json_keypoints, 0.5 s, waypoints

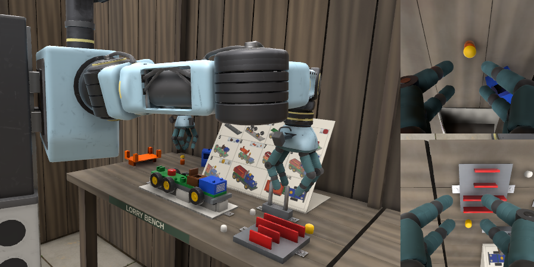R 433 -330 160, 0 0 -100, -32 95 0, 34, tips 18 -25 131, 19 25 131, -19 25 131, -19 -25 131. L 538 390 86, 3 -11 -99, 95 31 -1, 34, tips 18 25 131, 19 -25 131, -19 -25 131, -19 25 131. Base. Camera -83 -817 389, 49 85 -18, 87 -49 4
{"right": {"points": [433.5, -329.9, 280.4, 441.8, -355.3, 160.3, 424.6, -304.1, 160.4], "thumb": [18.0, -25.1, 131.1], "index": [18.6, 25.1, 131.2], "middle": [-18.6, 25.2, 130.9], "ring": [-18.6, -24.6, 131.0]}, "left": {"points": [535.2, 402.6, 205.0, 563.9, 397.9, 85.5, 512.9, 381.2, 86.0], "thumb": [18.5, 24.9, 131.3], "index": [18.6, -24.9, 131.1], "middle": [-18.6, -24.9, 131.0], "ring": [-18.6, 24.7, 131.3]}, "base": [0.0, 0.0, 0.000]}

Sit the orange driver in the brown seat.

{"right": {"points": [433.4, -330.2, 280.3, 441.7, -355.7, 160.2, 424.5, -304.2, 160.4], "index": [18.6, 25.0, 131.3], "middle": [-18.6, 25.6, 130.6], "ring": [-18.6, -25.2, 131.8]}, "left": {"points": [537.3, 402.7, 151.4, 566.9, 399.1, 32.0, 515.4, 382.2, 32.1], "thumb": [18.5, 24.8, 131.3], "index": [18.6, -24.5, 131.2], "middle": [-18.6, -24.4, 131.2], "ring": [-18.6, 24.5, 131.1]}, "base": [-0.1, -0.1, 0.000]}
